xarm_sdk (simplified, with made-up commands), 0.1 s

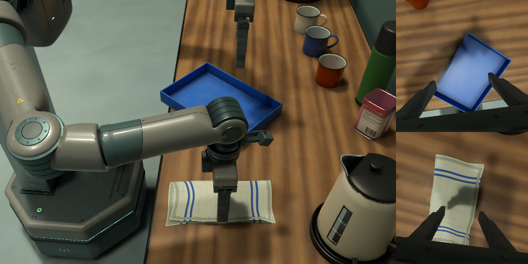R 636 -516 846, 0 2 -100, 11 -99 -2, 82. L 666 -113 995, 0 0 -100, 0 -100 0, 128. Camera 633 -1077 1624, -6 71 -70, 100 8 0
right.set_servo_cartesian([635.6, -515.7, 846.3, -178.6, -0.2, 6.4])
right.set_gripper_position(545)
left.set_servo_cartesian([666.0, -112.7, 995.2, -179.9, 0.1, 0.1])
left.set_gripper_position(850)

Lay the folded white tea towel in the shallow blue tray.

right.set_servo_cartesian([634.6, -515.8, 813.9, -178.6, -0.1, 6.3])
left.set_servo_cartesian([666.2, -113.1, 994.9, -180.0, 0.1, 0.1])
